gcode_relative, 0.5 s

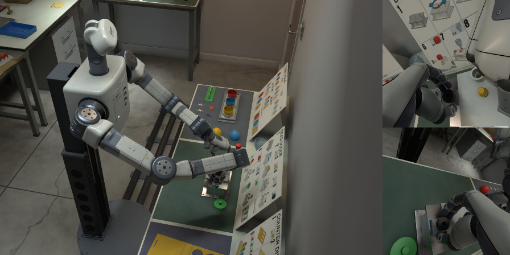R 566 -76 103, 0 0 -100, -79 61 0, 31, tips 14 24 124, 23 70 125, 6 70 125, -10 40 65, -21 39 60. L 566 59 102, 0 0 -100, -94 -34 0, 31, tips 15 -24 124, 24 -70 125, 6 -70 125, -10 -40 66, -21 -39 59. Base. Camera 667 -1271 1405, -14 75 -64, 98 19 2

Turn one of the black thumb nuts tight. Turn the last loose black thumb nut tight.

T1 G91 G1 X0.3 Y0.2 Z-0.4 A0.1 B0.1 C-57.6 S8.0
T1 M100 (thumb) 1.4 9.8 -2.0
T1 M100 (index) -0.3 -3.8 -0.6
T1 M100 (middle) -0.3 -4.1 -0.8
T1 M100 (ring) 0.2 0.1 -1.1
T1 M100 (little) -0.2 0.0 -2.0
T2 G91 G1 X0.2 Y-0.7 Z-0.9 A-0.3 B0.0 C-57.4 S7.3
T2 M100 (thumb) 1.0 -9.9 -1.5
T2 M100 (index) -0.3 5.3 -1.0
T2 M100 (middle) 0.1 4.8 -1.2
T2 M100 (ring) 0.0 0.1 -2.3
T2 M100 (little) 0.2 0.0 -1.3
